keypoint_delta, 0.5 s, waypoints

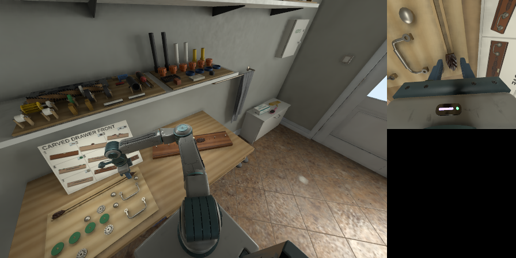R -393 724 405, 0 100 0, -48 0 88, 41. Base. Camera 764, 0 67 75, 100 0 0

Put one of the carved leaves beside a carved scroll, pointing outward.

R501508500485501524511501476 B500500500
